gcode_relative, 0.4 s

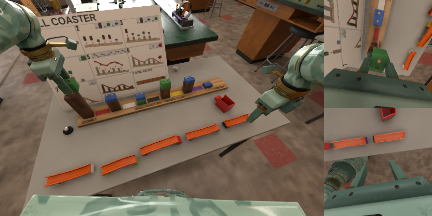R 397 -336 954, -1 -1 -100, 42 -91 0, 64. L 483 357 999, 0 -1 -100, -95 -31 0, 35. Base. Head 1 54. Camera 157 2 1320, 59 1 -81, 2 -100 0

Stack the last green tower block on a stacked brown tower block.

T2 G91 G1 X7.1 Y31.3 Z-16.6 A-0.2 B-0.3 C1.3 S22.2
